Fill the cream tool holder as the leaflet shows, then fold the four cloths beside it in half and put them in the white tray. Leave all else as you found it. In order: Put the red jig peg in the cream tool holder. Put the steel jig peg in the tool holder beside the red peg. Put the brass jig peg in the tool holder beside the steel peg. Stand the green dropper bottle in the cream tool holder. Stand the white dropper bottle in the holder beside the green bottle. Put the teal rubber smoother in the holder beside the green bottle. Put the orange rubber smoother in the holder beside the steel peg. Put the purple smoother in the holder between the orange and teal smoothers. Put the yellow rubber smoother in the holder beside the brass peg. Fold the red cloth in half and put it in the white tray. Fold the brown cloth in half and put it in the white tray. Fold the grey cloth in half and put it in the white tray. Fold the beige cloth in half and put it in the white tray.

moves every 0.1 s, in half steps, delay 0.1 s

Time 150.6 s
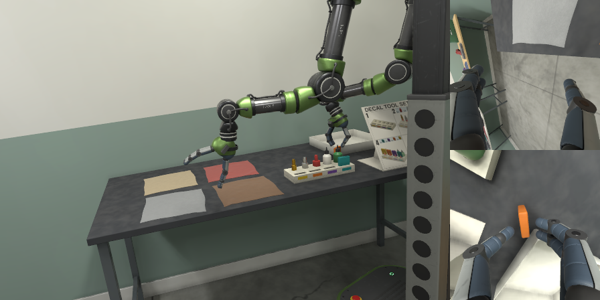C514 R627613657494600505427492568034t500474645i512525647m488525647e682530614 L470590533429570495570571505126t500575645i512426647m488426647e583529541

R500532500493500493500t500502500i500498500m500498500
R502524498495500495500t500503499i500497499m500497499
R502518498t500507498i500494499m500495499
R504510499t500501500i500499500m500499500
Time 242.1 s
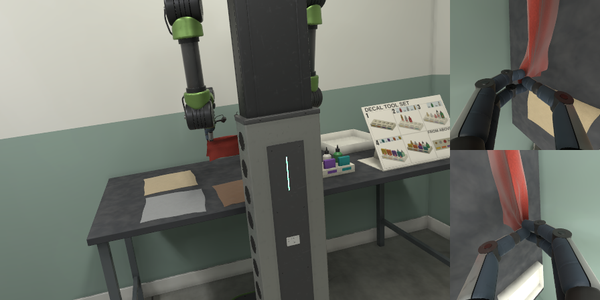C514 R522587676489579560487439578000t500500640i512503643m488507645e575543585 L470588666489579561513562422000t500504641i512492645m488499642e471543559

R535488553504498499500 L537484548504498499500
R535488553 L537486548
R535488551 L537486548502498502500
R535486551502498500500 L537488548502498502500
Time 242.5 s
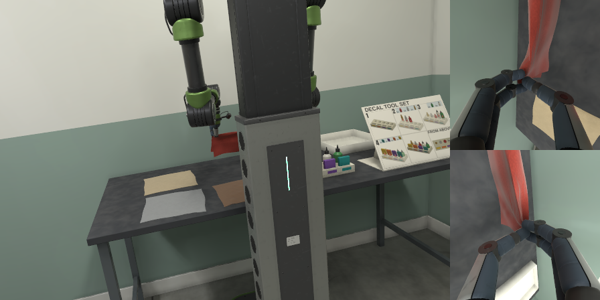C514 R528585685488578562486437576000t500500640i512503643m488507645e574543589 L477585675489578562514563424000t500504641i512492645m488499642e472543567

R535486551 L537488548502498500500
R535488553502498500500 L537488548502498500500
R535488551502498500500 L535486549502498500500
R532490547 L532488545502498500500
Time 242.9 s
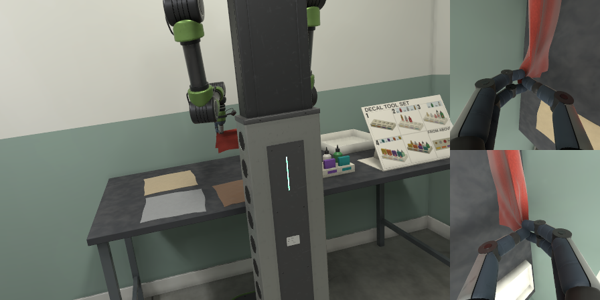C514 R534583695487577562485437576000t500500640i512503643m488507645e572542594 L483583684487577562515564424000t500504641i512492645m488499642e474541576

R528490542 L529488540
R522492533502500500500 L524490530
R516492522 L518492521
R510494510 L510496510
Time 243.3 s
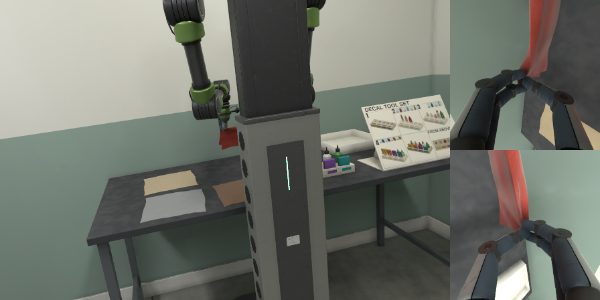C514 R539582702487577563484436575000t500500640i512503643m488506645e572541599 L488582691487577563516564425000t500504641i512492645m488499642e476539584

hold
L500498498
hold
hold
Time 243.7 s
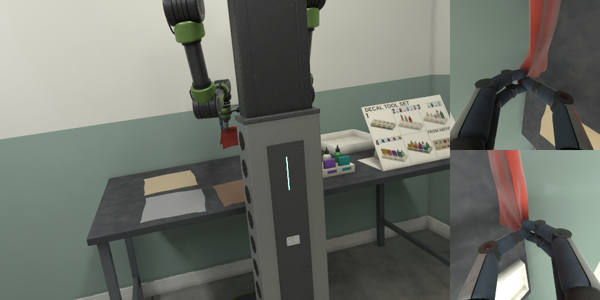C514 R540581703487577563484436575000t500500640i512503643m488506645e572541600 L489581692487577563516564425000t500504641i512492645m488499642e477538586

hold
hold
hold
R500498498500498502500
hold
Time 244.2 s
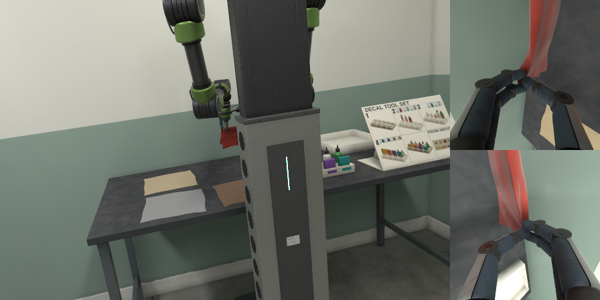C514 R540581703487577563484436575000t500500640i512503643m488506645e572541600 L489581692487577563516564425000t500504641i512492645m488499642e477538586

hold
hold
B500499500
B500495500
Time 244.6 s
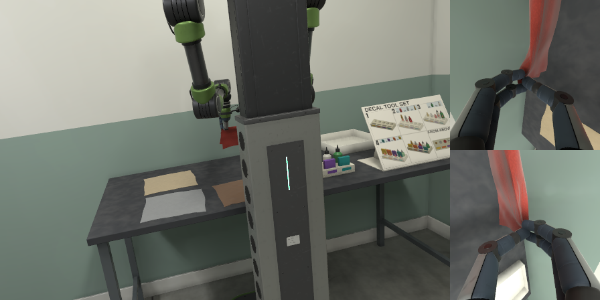C514 R539581703486577563484436575000t500500640i512503643m488506645e572541600 L489581692487577563516564425000t500504641i512492645m488499642e477538586

B500488500
B500481500
B500474500
L508498501500498502500 B500468500
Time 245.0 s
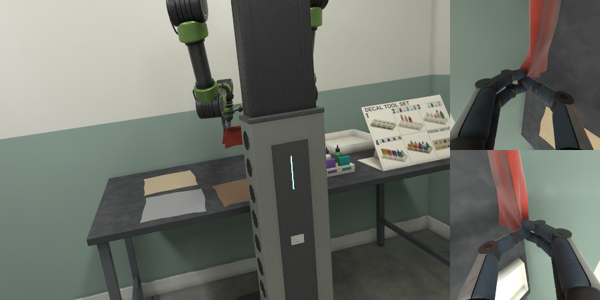C514 R544581704486577563484436575000t500500640i512503643m488506645e576541601 L493581693487577563516564425000t500504641i512492645m488499642e481538587

R506500499 B500462500
B500456500
B500451501
L502498498 B500447501
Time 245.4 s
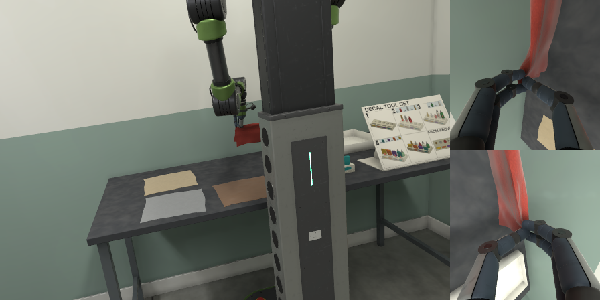C514 R561581708486577563484436575000t500500640i512503643m488506645e592541605 L511581697486577563516564425000t500504641i512492645m488499642e497538590

B500443500
B500439500
B500436500
B500434500
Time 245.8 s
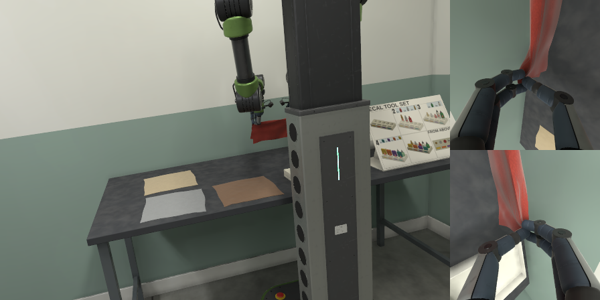C514 R586581713486577563484436575000t500500640i512503643m488506645e615541610 L535581702486577563516564425000t500504641i512492645m488499642e520538595

B500432500
B500431501
B500431501
B500432500
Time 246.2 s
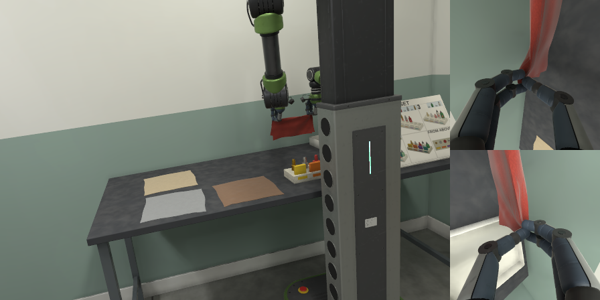C514 R614582720486577563484436575000t500500640i512503643m488506645e643541616 L564581708486577563516564425000t500504641i512492645m488499642e548538601

B500433500
B500435500
B500438501
B500441500
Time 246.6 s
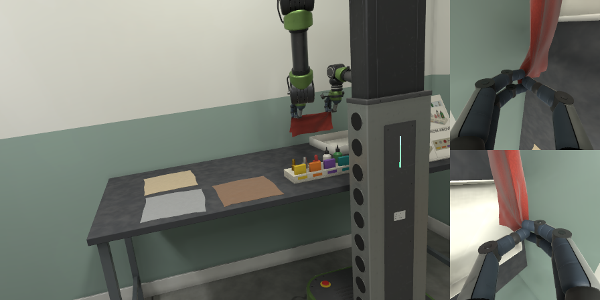C514 R642582726485577563484436575000t500500640i512503643m488506645e671541622 L591581714486577563516564425000t500504641i512492645m488499642e577538607

B500445500
B500450500
B500455501
B500460500
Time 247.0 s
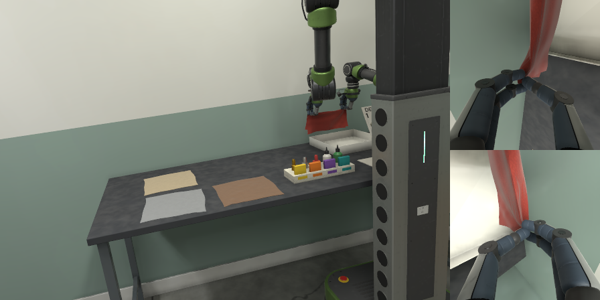C514 R665582731485577563484436575000t500500640i512503643m488506645e695541627 L614581719486577563516564425000t500504641i512492645m488499642e600538612

B500466500
B500473500
B500479500
B500486500
